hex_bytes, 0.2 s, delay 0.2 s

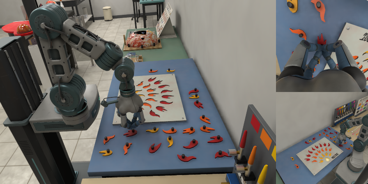R -79 594 686, -1 100 0, 51 0 86, 4, tips 0 -12 153, 10 0 152, 0 11 152, -10 0 152. Base. Camera 642, -5 53 85, 100 9 0

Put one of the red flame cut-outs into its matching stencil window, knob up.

8027FE807800800800DEB800800800800800800800800800800800800800800800
